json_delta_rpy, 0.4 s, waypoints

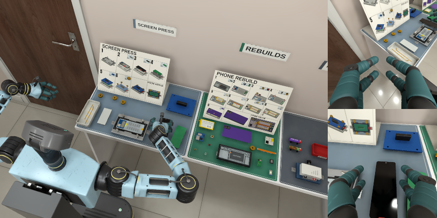R 514 -299 73, 71 8 -69, 11 -99 0, 79, tips 19 -48 131, 19 48 131, -19 48 131, -19 -48 131. L 478 314 169, 54 -54 -64, -71 -71 0, 15, tips 19 16 131, 19 -16 131, -19 -16 131, -19 16 131. Base. Camera -231 -473 1399, 53 12 -84, 27 -96 3

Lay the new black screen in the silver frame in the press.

{"right": {"position": {"x": 1.4, "y": -6.6, "z": -47.8}, "rotation": {"roll": -0.1, "pitch": 0.2, "yaw": -4.7}, "thumb": {"thumb_x": 0.0, "thumb_y": 0.1, "thumb_z": 0.0}, "index": {"index_x": 0.0, "index_y": -0.1, "index_z": -0.1}, "middle": {"middle_x": 0.0, "middle_y": 0.0, "middle_z": -0.1}, "ring": {"ring_x": 0.0, "ring_y": -0.3, "ring_z": 0.0}}, "left": {"position": {"x": -0.3, "y": 0.0, "z": 0.0}, "rotation": {"roll": -0.1, "pitch": 0.0, "yaw": 0.0}, "thumb": {"thumb_x": 0.0, "thumb_y": 0.1, "thumb_z": 0.1}, "index": {"index_x": 0.0, "index_y": 0.1, "index_z": 0.3}, "middle": {"middle_x": 0.0, "middle_y": 0.1, "middle_z": 0.0}, "ring": {"ring_x": 0.0, "ring_y": 0.2, "ring_z": 0.4}}, "base": {"forward": 0.0, "left": -0.2, "turn_left": 0.0}}
